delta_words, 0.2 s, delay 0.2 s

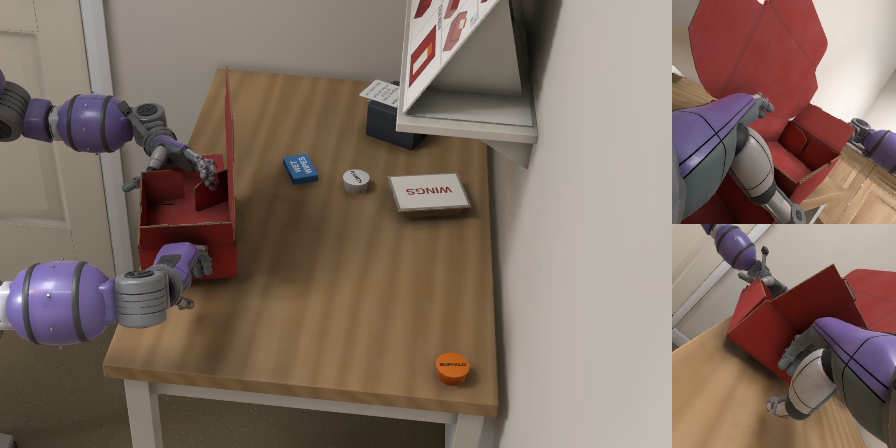R -189 1064 1151, 28 88 38, 0 -40 92, 39, tips 15 20 124, 21 74 125, 5 73 126, -13 74 122. L -262 1044 1386, -17 22 -96, -91 35 23, 96, tips 15 36 106, 21 -130 107, 4 -131 108, -11 -131 104. Base. Camera 1892, 3 63 78, 100 -4 0

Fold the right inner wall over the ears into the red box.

R right 3 up 10 away 5 tipaway 3 tipleft 2 open 1t500500500i500501500m499500500r500500500 L right 2 down 4 cw 1 tipleft 2t500499500i500500501m500500499r495502501 B500500500
